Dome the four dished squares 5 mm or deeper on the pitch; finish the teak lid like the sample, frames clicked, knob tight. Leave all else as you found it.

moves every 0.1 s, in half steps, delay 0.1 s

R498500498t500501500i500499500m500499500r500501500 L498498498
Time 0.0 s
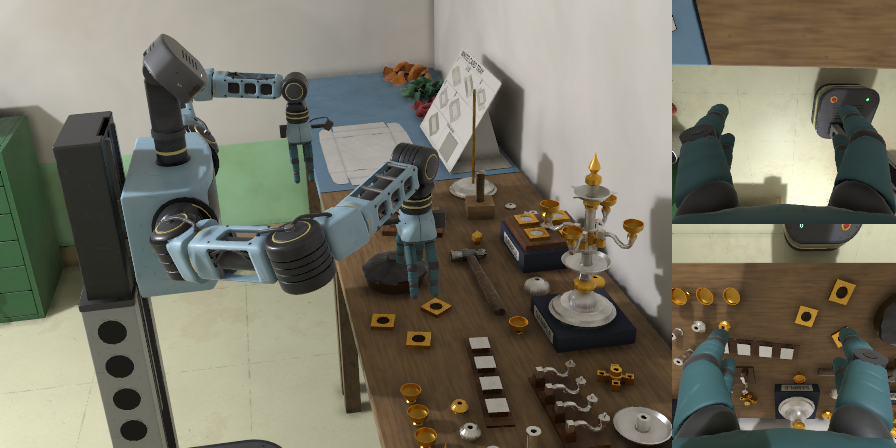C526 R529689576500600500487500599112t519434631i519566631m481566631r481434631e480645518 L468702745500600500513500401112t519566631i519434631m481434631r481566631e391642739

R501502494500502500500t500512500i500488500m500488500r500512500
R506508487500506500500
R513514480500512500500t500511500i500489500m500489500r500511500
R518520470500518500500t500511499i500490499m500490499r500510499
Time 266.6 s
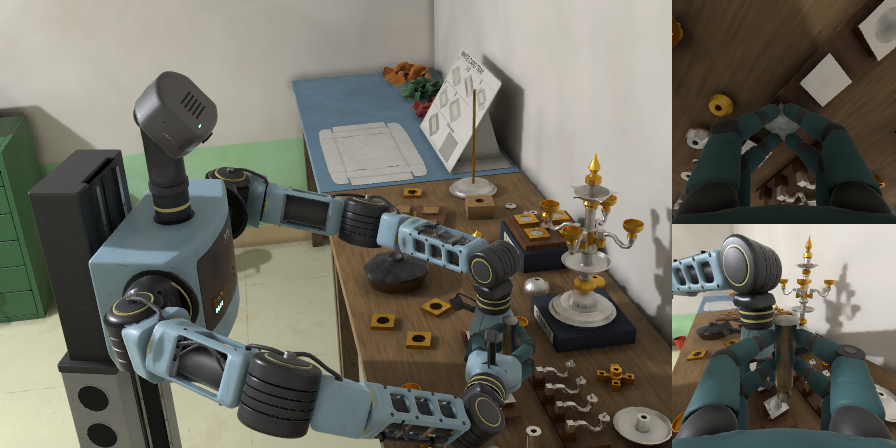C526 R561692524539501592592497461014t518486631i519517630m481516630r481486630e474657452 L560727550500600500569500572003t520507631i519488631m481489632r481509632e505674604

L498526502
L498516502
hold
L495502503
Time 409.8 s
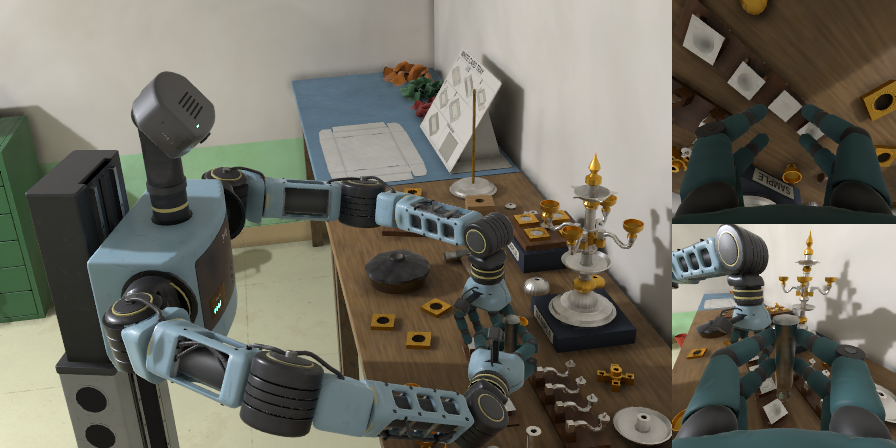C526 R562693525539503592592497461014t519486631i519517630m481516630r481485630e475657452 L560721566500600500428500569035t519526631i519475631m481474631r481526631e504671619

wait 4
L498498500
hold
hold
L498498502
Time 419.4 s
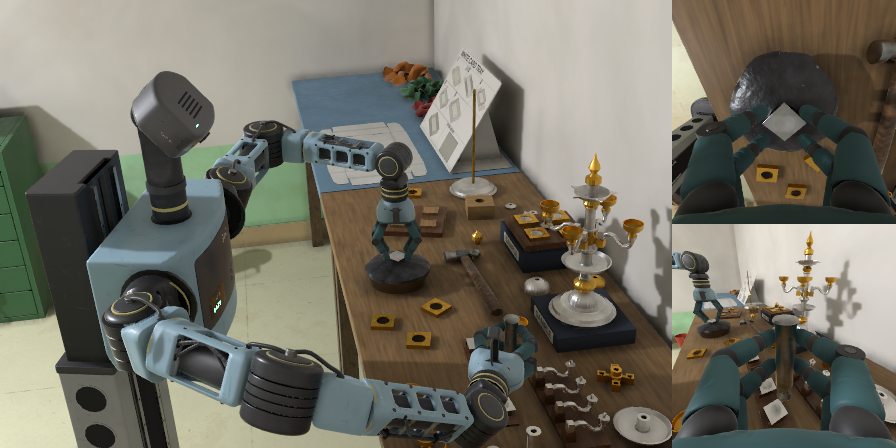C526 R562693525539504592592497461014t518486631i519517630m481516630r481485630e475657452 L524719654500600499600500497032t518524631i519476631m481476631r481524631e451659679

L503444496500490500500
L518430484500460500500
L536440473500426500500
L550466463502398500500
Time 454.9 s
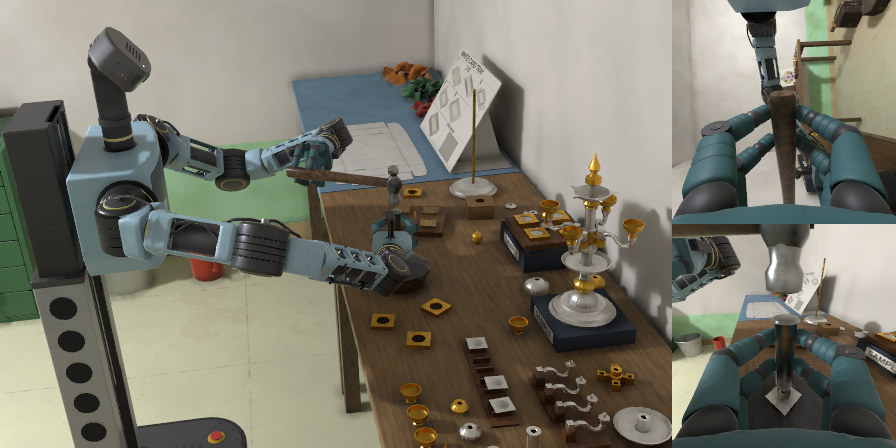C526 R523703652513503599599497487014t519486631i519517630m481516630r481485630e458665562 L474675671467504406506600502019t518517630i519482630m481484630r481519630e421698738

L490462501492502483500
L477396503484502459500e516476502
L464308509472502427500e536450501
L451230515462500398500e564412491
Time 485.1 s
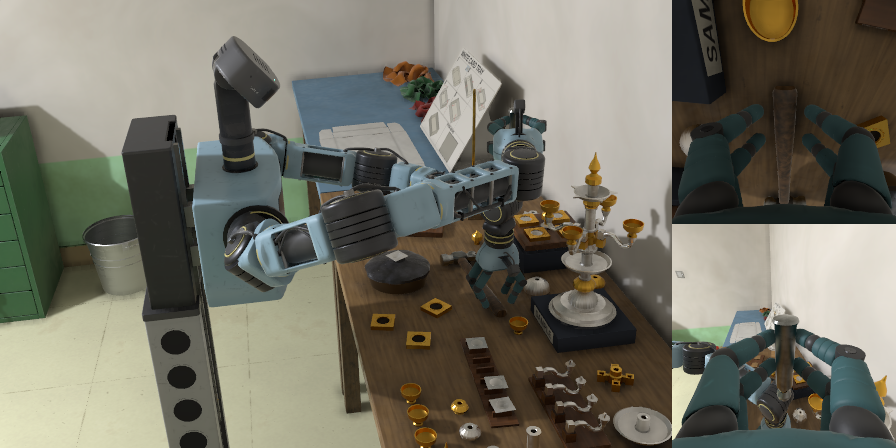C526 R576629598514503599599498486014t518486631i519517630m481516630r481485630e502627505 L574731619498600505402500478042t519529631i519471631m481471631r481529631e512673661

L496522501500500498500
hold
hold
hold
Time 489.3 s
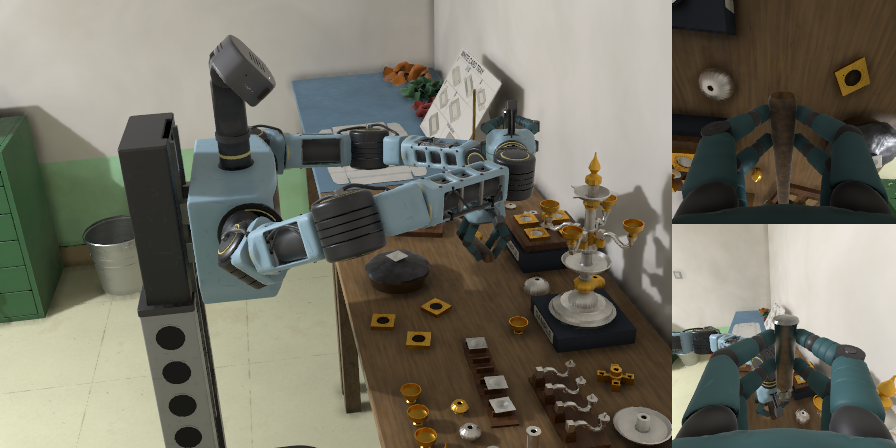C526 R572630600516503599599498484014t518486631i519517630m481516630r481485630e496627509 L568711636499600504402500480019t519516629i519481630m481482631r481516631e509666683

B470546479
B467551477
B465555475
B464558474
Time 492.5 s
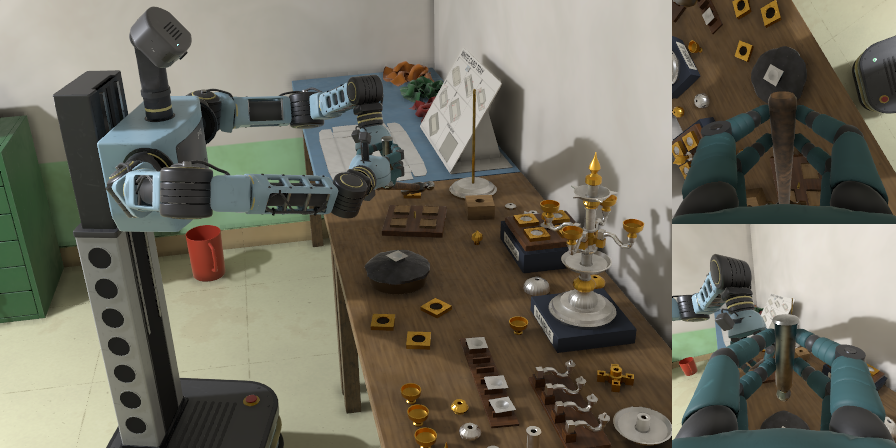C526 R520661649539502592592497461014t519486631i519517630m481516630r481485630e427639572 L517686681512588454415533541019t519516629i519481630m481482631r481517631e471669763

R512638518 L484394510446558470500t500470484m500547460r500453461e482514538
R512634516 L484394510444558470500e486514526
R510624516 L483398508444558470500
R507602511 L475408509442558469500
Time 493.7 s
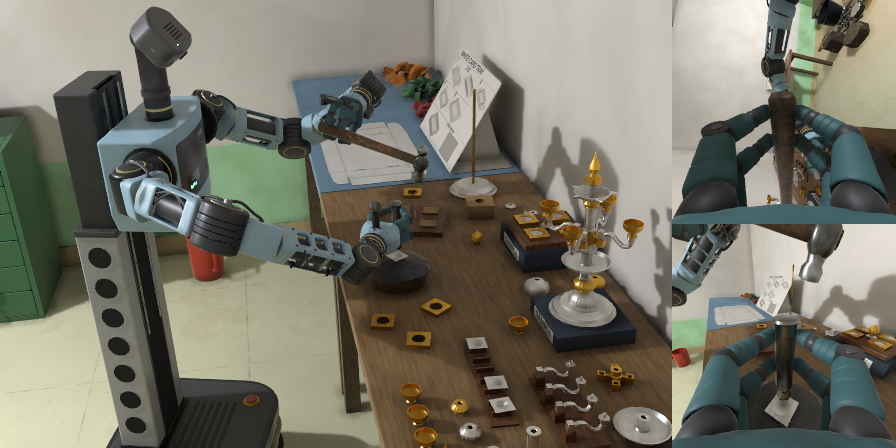C526 R523698653539502592592496461014t519486631i519517630m481516630r481485630e438660578 L491657686457513411491598519019t519516630i519481630m481483630r481517631e461691770

L446546509468530483500
L471538506
hold
hold
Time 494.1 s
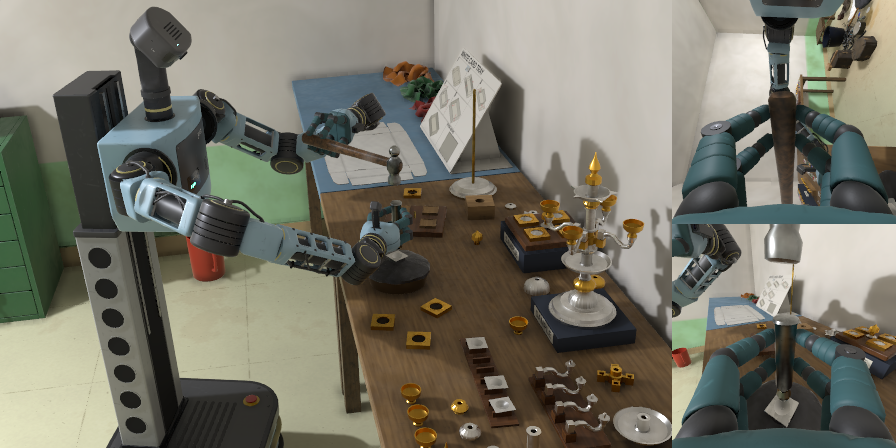C526 R524698653539502592592496461014t519486631i519517630m481516630r481485630e439660578 L482663688444502417500600503019t519516630i519481630m481483630r481518631e456700767

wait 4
R498496500
R498496498
hold
hold
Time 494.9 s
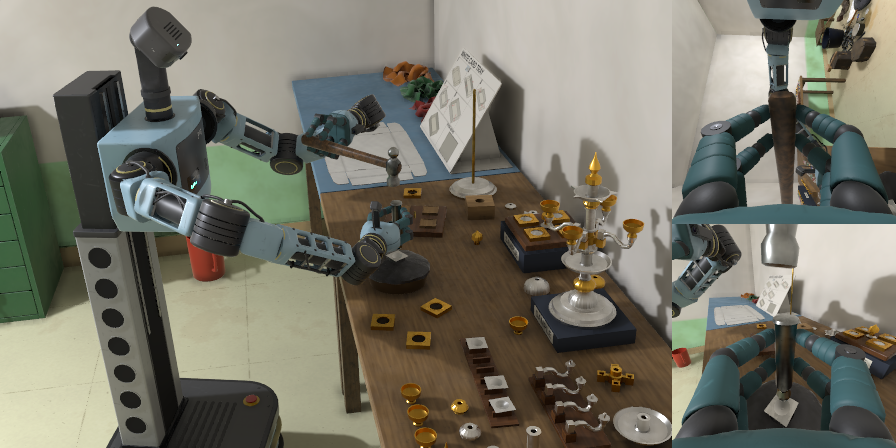C526 R524698653539502592592496461014t519486631i519517630m481516630r481485630e439660578 L482664688443502418500600503019t519516630i519481630m481483630r481518631e456701767

hold
R494506501498500502500 L496522501495502495500e493506503
R492516499495500503500 L494546501495502493500
R494522499495500505500 L494562501493500491500
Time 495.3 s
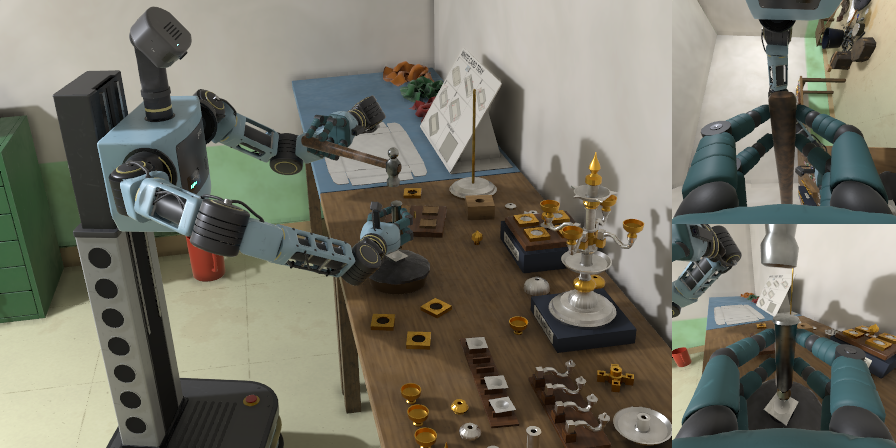C526 R523699653539503592592497461014t519486631i519517630m481516630r481485630e439660578 L482665688443502418500600502019t519516630i519481630m481483630r481518631e456701767

R496520499 L494558501
R496512501 L494540501495500491500
L496520501
L496504501497500493500
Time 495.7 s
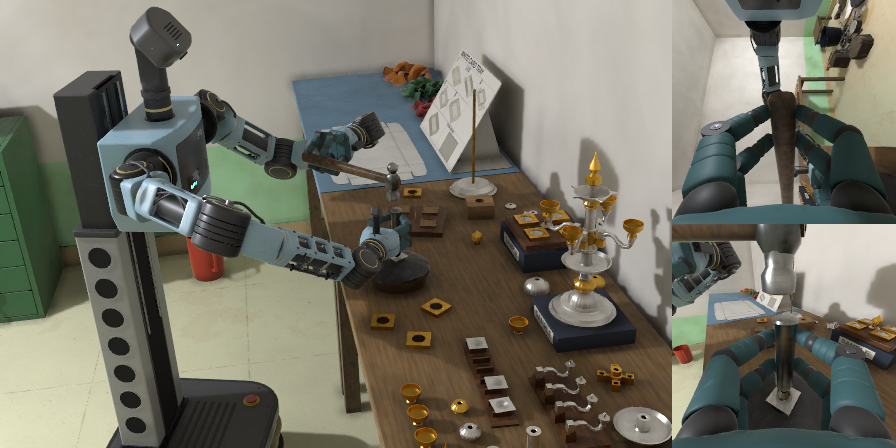C526 R523702653539505592592498461014t519486631i519517630m481516630r481485630e439661579 L481675688443502418503600500019t519516630i519481630m481483630r481518631e452705768

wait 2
L498498502
R498498502 Lt499471485m500546462r500452460
R498502502
R498504502
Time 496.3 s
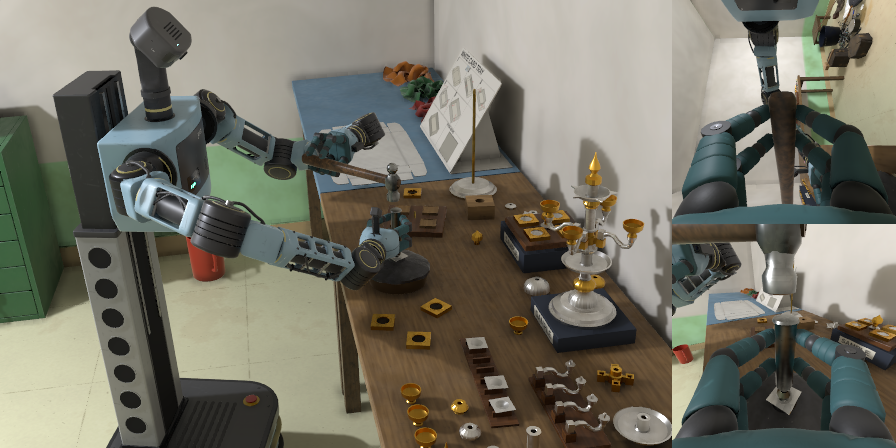C526 R523703653539505592592498461014t519486631i519517630m481516630r481485630e439661579 L481675688443502418504600500019t519516630i519481630m481483630r481518631e452705769

R498504500
R498504500
R496506499
hold
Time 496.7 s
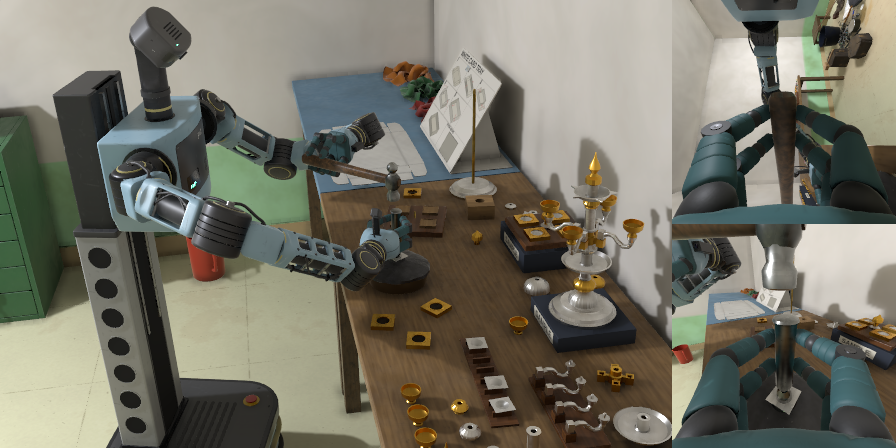C526 R523703653539505592592498461014t519486631i519517630m481516630r481485630e439662579 L481675688443502418504600500019t518517630i519482630m481483630r481518631e452705769

hold
hold
R498504500
hold
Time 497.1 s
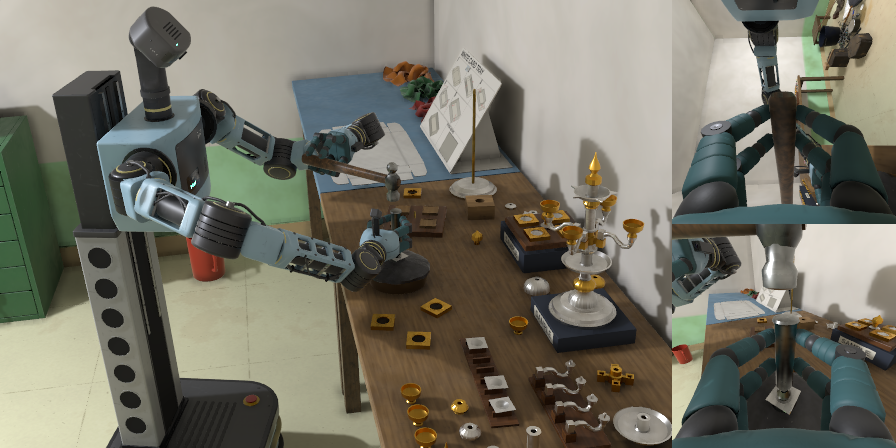C526 R523703653539505592592497461014t519486631i519517630m481516630r481485630e439662579 L481675688443502418504600500019t518517630i519482630m481483630r481518631e452705768

hold
L490428501479500475500
L479352505461500450500
R496502499 L467256516439500419500e572432460
L460234523434500412500e584408451
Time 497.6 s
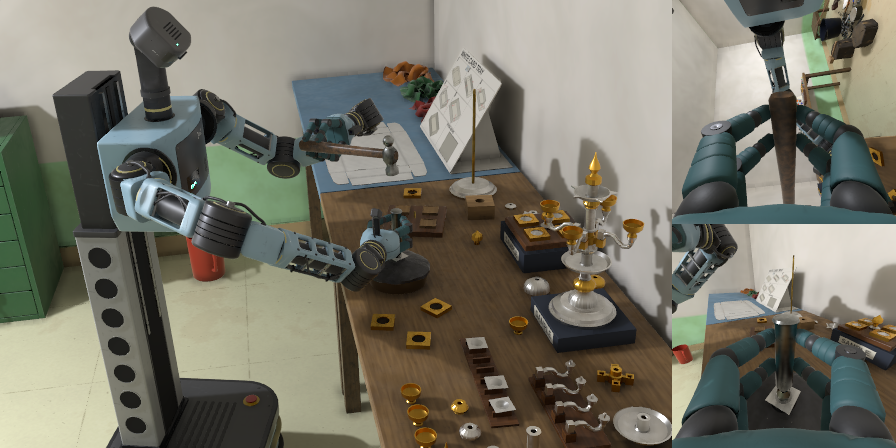C526 R523703653539505592592498461014t519486631i519517630m481516630r481485630e439662579 L480661688443501418519597488019t519517630i519482630m481484630r481519631e454703767

L482398510471500464500e531466482
L512618488522500533500e461544517
L543804468564500590500t500469483m500545462r500451459e414594534
R498504502 L545840466572500601500e420584521
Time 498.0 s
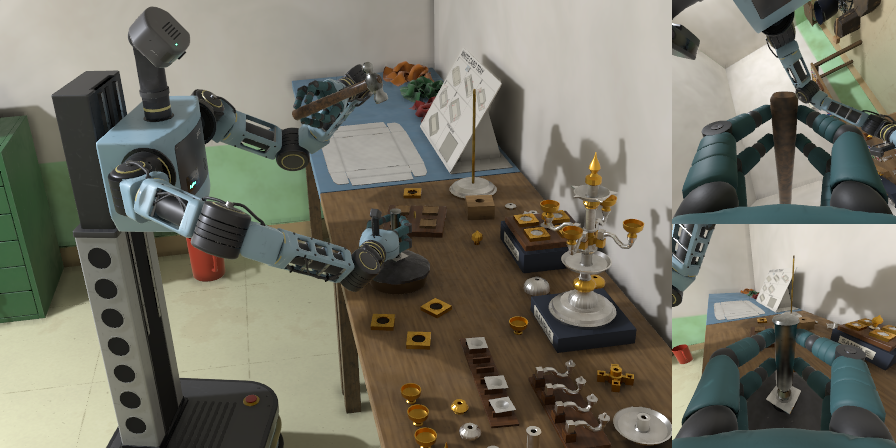C526 R523703653539504592592497461014t519486631i519517630m481516630r481485630e439662579 L479651689444501417532593479019t518518630i519483630m481484630r481518631e461696764

L512638488531502541500e466532511
R496504499 L474384514477500464500e525474495
L453198532435498406500e576422474
L446170537424500396500m500541466e593396455
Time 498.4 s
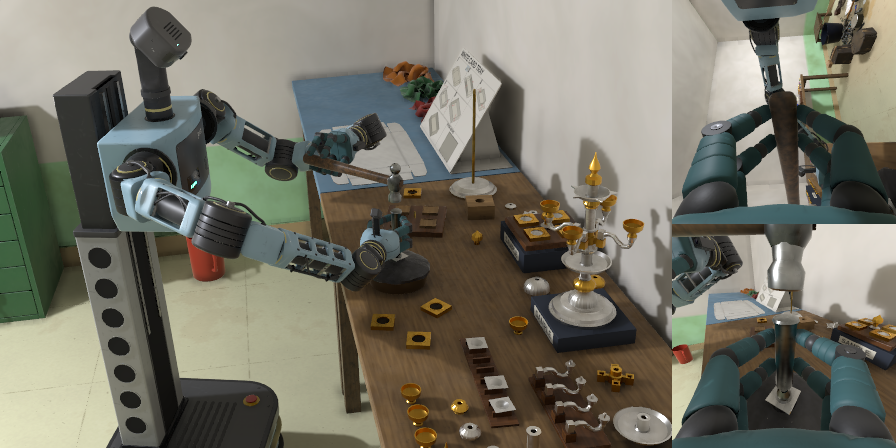C526 R523703653539505592592498461014t519486631i519517630m481516630r481485630e439662579 L482674686443501418506600496019t519517630i519482630m481486629r481521631e453705767

R496502499 L473366516466500455500e537460479
L509604491520500529500e466540515
R498504500 L541798467562500588500t500468483i500545465m500545464e417594533
L545836466573500599500e422584521
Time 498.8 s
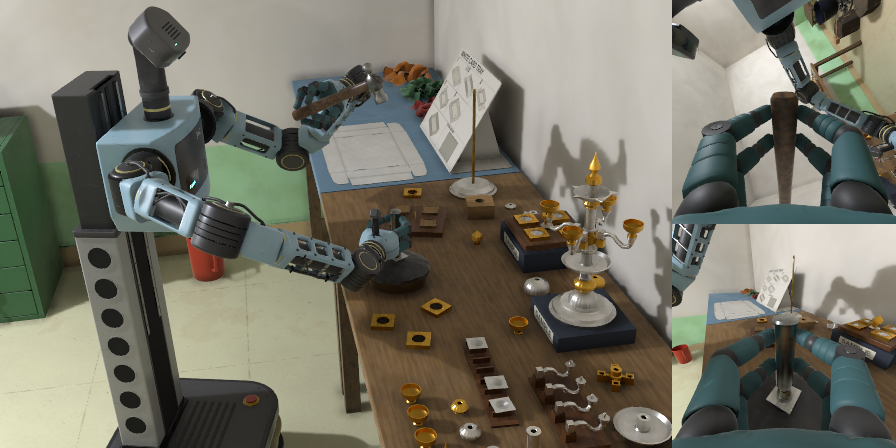C526 R523703653539504592592497461014t519486631i519517630m481516630r481485630e439662579 L479651689444501417532593480019t518518630i519483630m481484629r481518631e461696764

L512636488529502538500e466532509
R496504499 L476384515475500464500e525474495
L453198534434498408500e576420474
L448168537426500397500i500547463m500541466e593396455
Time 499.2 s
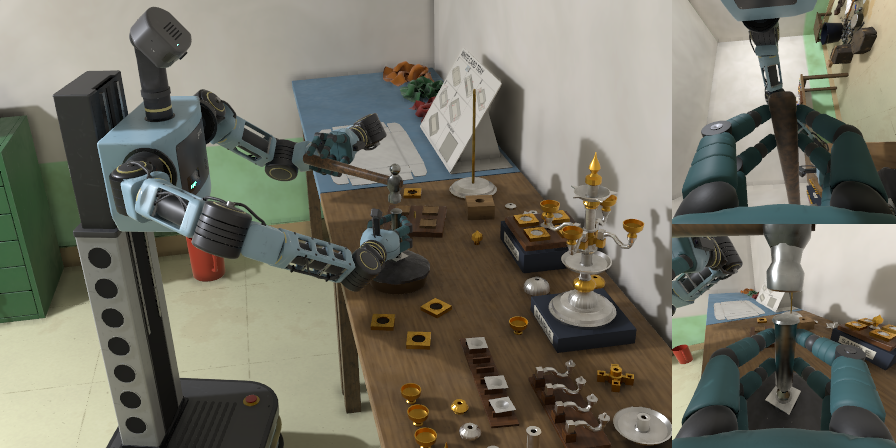C526 R523703653539505592592498461014t519486631i519517630m481516630r481485630e439662579 L481667687443501418514599491019t519517630i519482630m481486629r481520632e453705767

R496502499 L473366516468500455500e537460479
L509604491520500529500e466540515
R498504500 L541798469562500588500i500545464m500545464r500451458e416594535
L545836466571500599500e420584521
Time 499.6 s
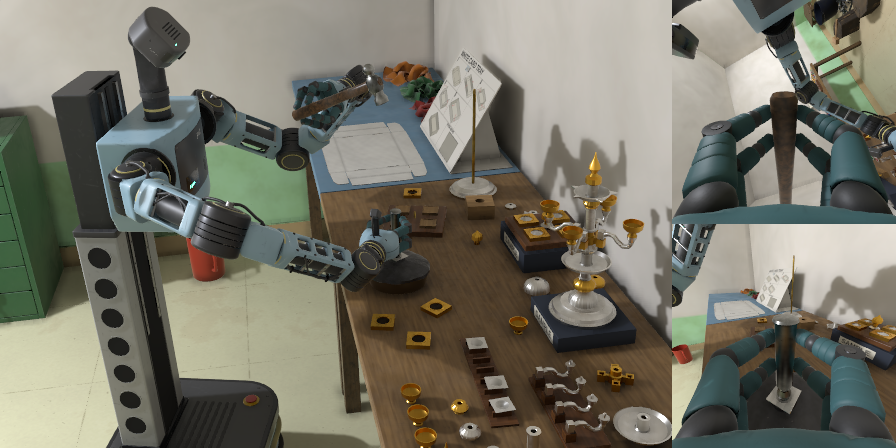C526 R523703653539504592592497461014t519486631i519517630m481516630r481485630e439662579 L479651689444501417531593480019t518517631i519482630m481484630r481518631e461696764

L512636488529502538500e466532509
R496504499 L476382515475500464500e525474493
L453198534434498408500e576420474
L446170537426500397500i500547463m500541466e593396455
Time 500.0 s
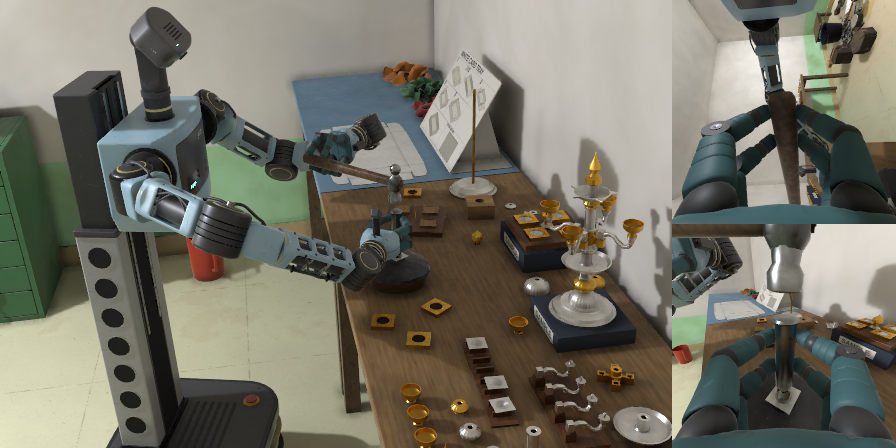C526 R523703653539505592592498461014t519486631i519517630m481516630r481485630e439662579 L481667687443501418514599491019t519517631i519482630m481486629r481520631e453705766

R496502499 L473366516468500455500e537460479
L510604489520500529500e466540515
L541796467562500588500m500545464e417592533
R498504502 L545836466571500599500e420584521
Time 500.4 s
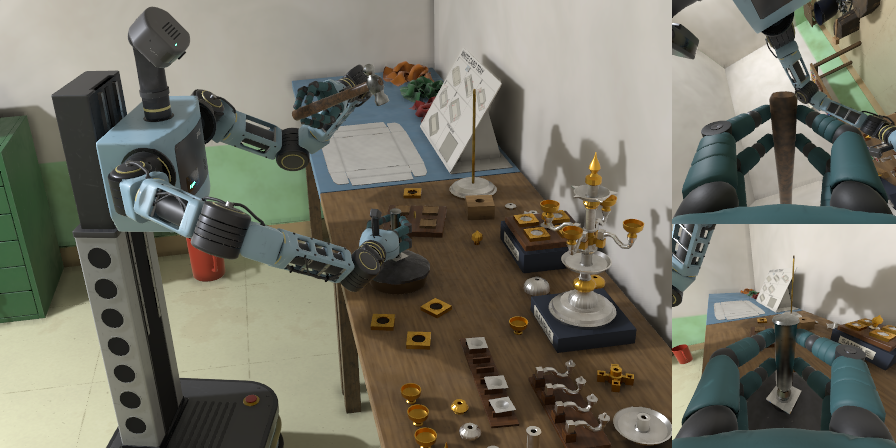C526 R523703653539504592592497461014t519486631i519517630m481516630r481485630e439662579 L479651688444501417531593480019t518517630i519482630m481484630r481518631e461696764

L512636490529502538500e466532509
R496504499 L476384515475500464500m500543465e525474495
L453198534434498408500e576420474
L446168537426498397500m500541467e595394455
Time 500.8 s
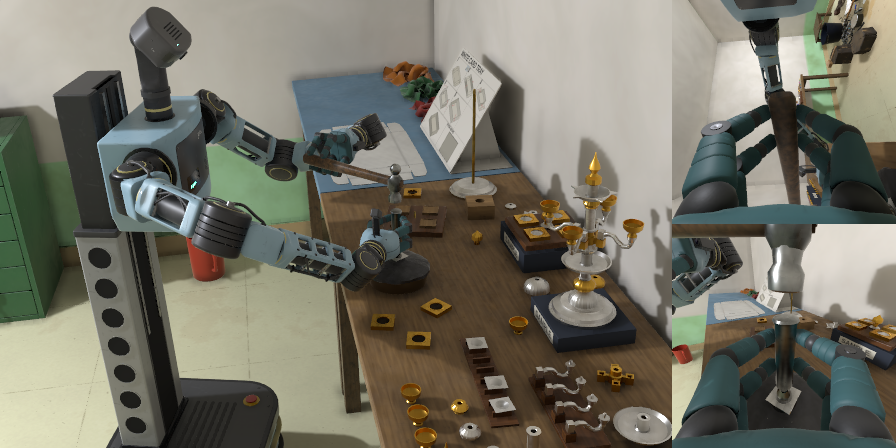C526 R523703653539505592592498461014t519486631i519517630m481516630r481485630e439662579 L481667687443501418514599491019t519517631i519482630m481486629r481520631e453705766

R496502499 L471366516468500455500e537460479
L507604491520500529500e466540513
R498504500 L543798468562500588500m500545465e417592533
L547836466571500599500e422582521
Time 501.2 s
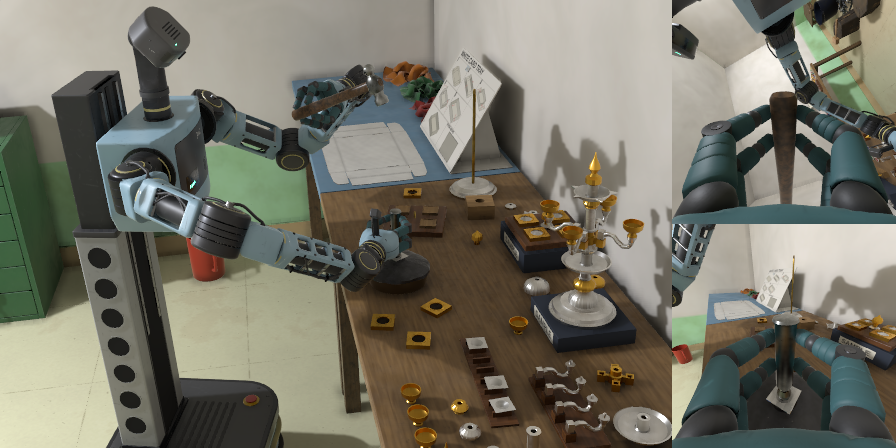C526 R523703653539504592592497461014t519486631i519517630m481516630r481485630e439662579 L478651689444501417531593480019t518517630i519482630m481484630r481518631e461696764

L512638488529502538500e466532509
L476384515475500464500e525474495
L453198534434498408500e576422474
R496502499 L448168537426500397500m500541467e595396455
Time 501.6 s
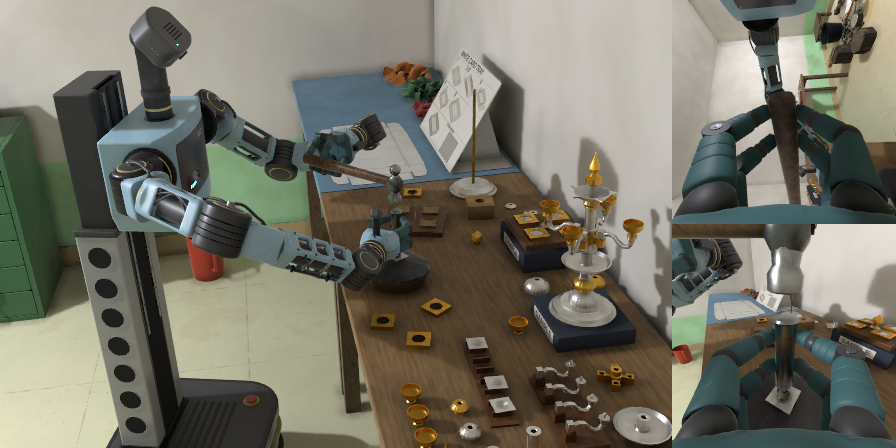C526 R523703653539505592592498461014t519486631i519517630m481516630r481485630e439662579 L481667687443501418514599491019t519517630i519482630m481486630r481520631e452705766

L471366516468500455500e539460479
L508604489520500529500e466540513
R498504500 L541796467562500590500m500545465r500451458e415592532
L545836466571500601500e420582521
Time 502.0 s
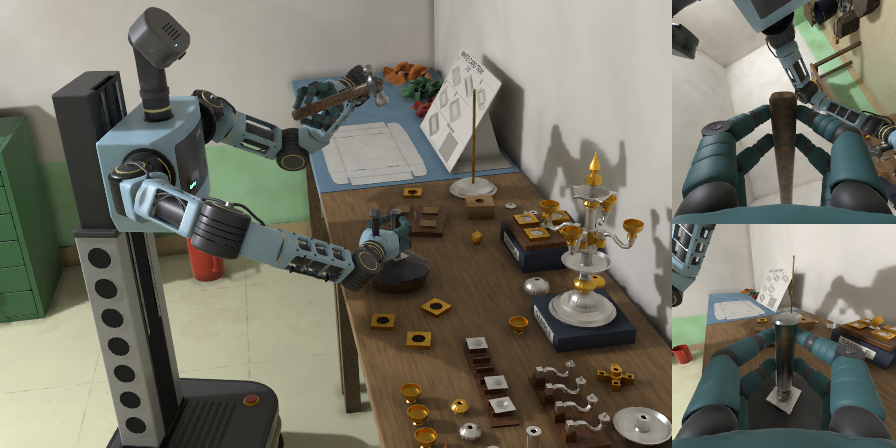C526 R523703653539504592592497461014t519486631i519517630m481516630r481485630e439662579 L479651688444501417532593480019t518517630i519482630m481484630r481518631e461696764

L512638490529502538500e466532511
R496504499 L476384515475500462500e525474495
L453198534435498406500e579422473
L448168537426500397500m500541467e595394455
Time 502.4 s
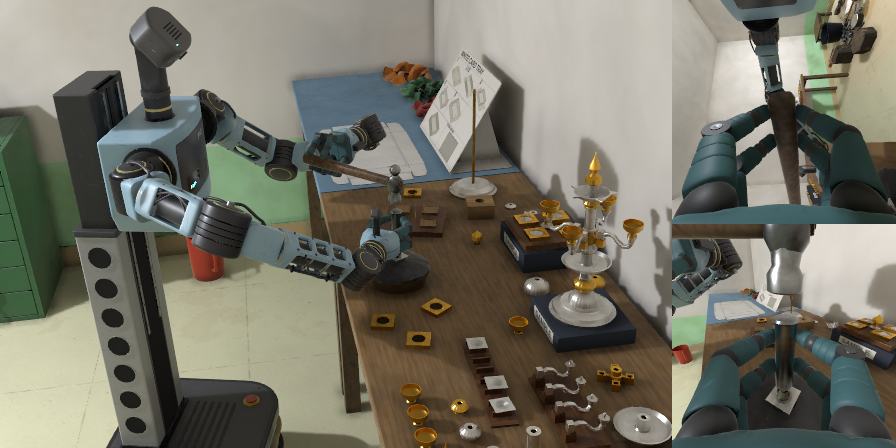C526 R523703653539505592592498461014t519486631i519517630m481516630r481485630e439662579 L481667687443501418514599491019t519517630i519482630m481486630r481520631e452705767

R496502499 L473366516468500457500e537460479
L509604491520500531500e464540515
L541798467562500588500m500545465e417594533
R498504502 L545836466571500599500e422582521
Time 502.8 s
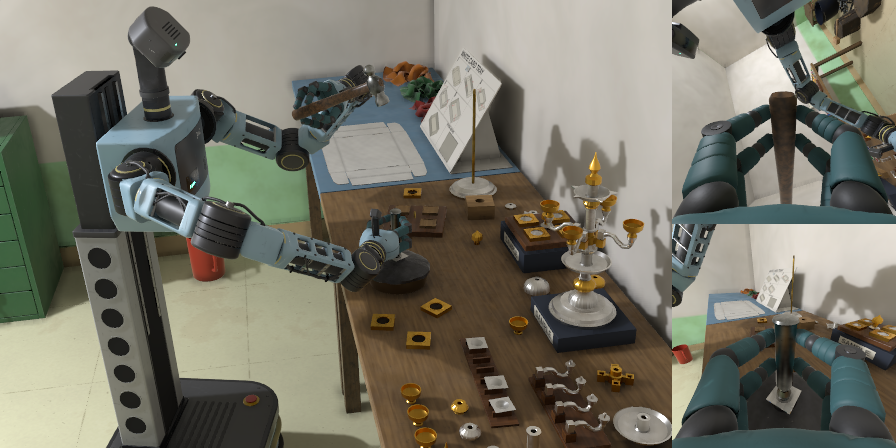C526 R523703653539504592592497461014t519486631i519517630m481516630r481485630e439662579 L479651689444501417531593480019t518517630i519482630m481483630r481518631e461696764

L512636488529502538500e466530509
R496504499 L478414511484500473500e516482498
L476390513481500465500
L492496503501500496500m500542467
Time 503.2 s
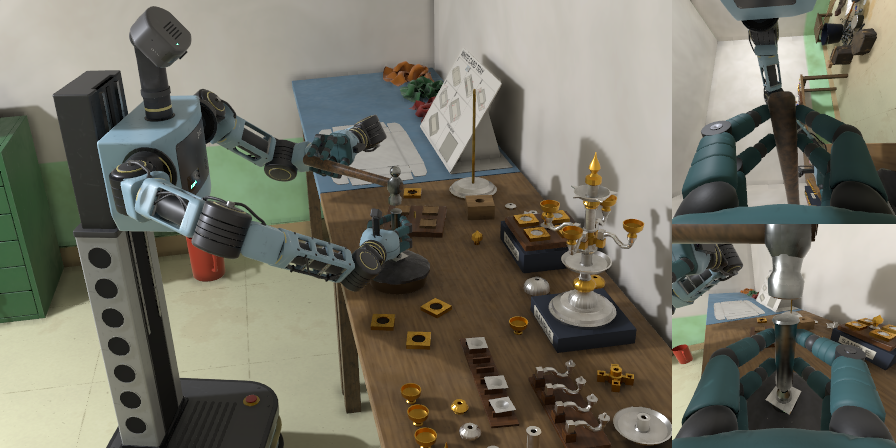C526 R523703653539505592592498461014t519486631i519517630m481516630r481485630e439662579 L481670687443501418511599494019t519517630i519482630m481485630r481519631e452705767

L507572495514500518500m500544465r500451457
L509558495
hold
R496502499t499528485i501458471m501456465r501542467
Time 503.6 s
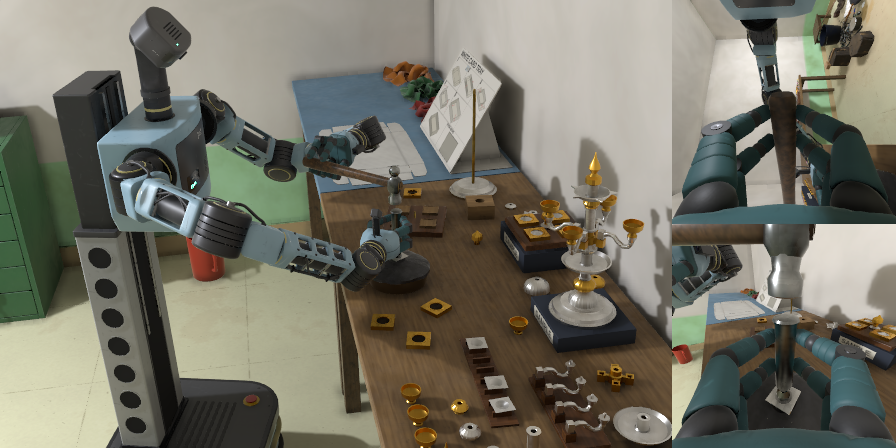C526 R523703653539505592592498461014t519486631i519517630m481516630r481485630e439662579 L482677686443501418504600499019t519517630i519482630m481484630r481519631e452706767

hold
hold
L487424506482500473500
R496504499 L474342512465500451500e540462490
L460246523443500419500m500543467r500450458e571426472
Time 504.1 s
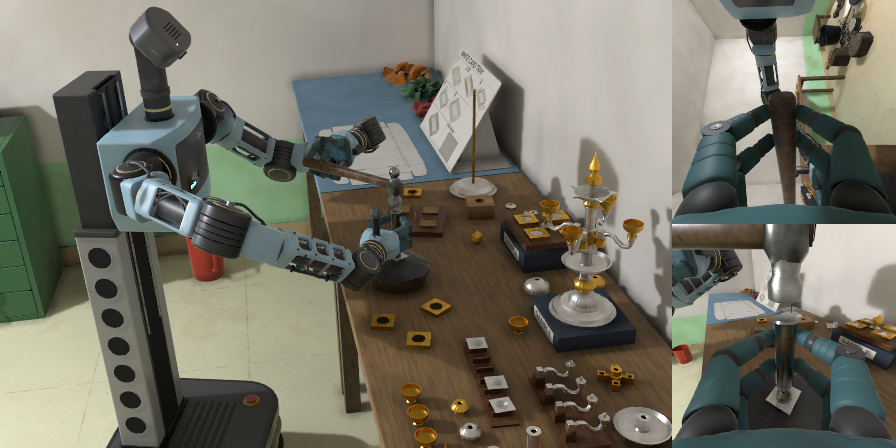C526 R523703653539505592592498461014t518486631i519517630m481516630r481485630e439662579 L481675686443502418506600498019t519517630i519481630m481485630r481519631e452705767

L456230526435500414500e583406457
L480398511473500466500e529470480
L514620488523500536500e459546516
L545804468564500592500m500545465r500451458e415596532
